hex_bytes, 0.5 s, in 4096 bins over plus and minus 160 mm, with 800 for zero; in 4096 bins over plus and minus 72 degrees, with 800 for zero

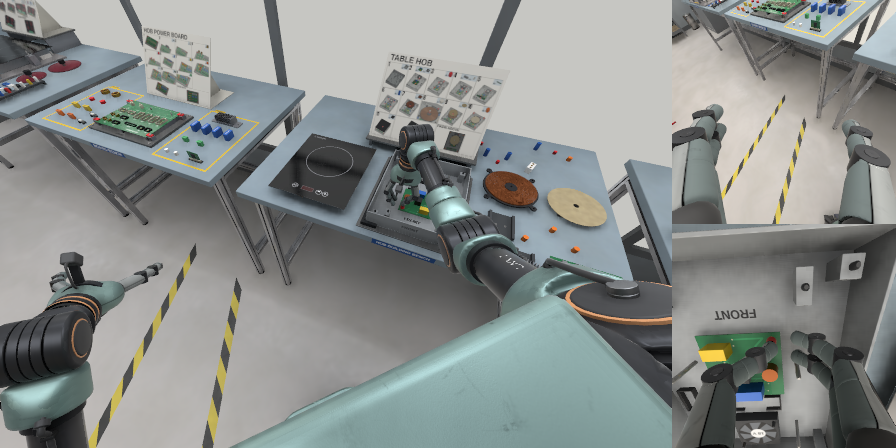R 208 630 588, 0 100 0, -92 0 39, 14, tips 0 -15 144, 12 15 147, -12 15 146. L -443 470 238, -42 59 69, 91 24 35, 126, tips 0 75 145, 12 -74 147, -12 -74 147. Base. Head -22 52. Camera 1537, 0 79 62, 100 0 0

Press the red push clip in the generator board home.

801802809800800800E048008008008008008008008008007FE7FC801800800800000800800800800800800800800800800800800800800
